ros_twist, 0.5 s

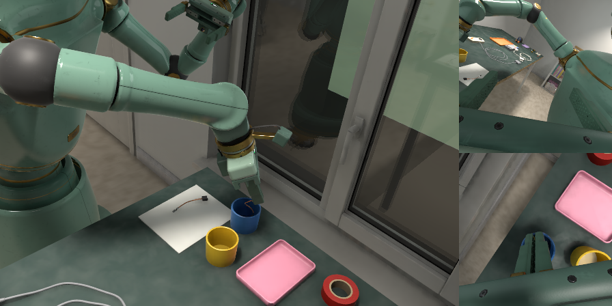R 693 -238 84, 37 9 -92, 23 -97 -1, 3. L 447 117 267, -27 -96 -7, -93 25 26, 110. Camera 730 -876 627, -13 81 -58, 97 21 8

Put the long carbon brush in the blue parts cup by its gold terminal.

right_twist: {linear: {x: -0.025, y: -0.003, z: -0.072}, angular: {x: 0.00, y: 0.00, z: 0.00}}
right_gripper: {position: 0.005}
left_twist: {linear: {x: 0.000, y: 0.000, z: 0.000}, angular: {x: 0.00, y: 0.00, z: 0.00}}
left_gripper: {position: 0.110}
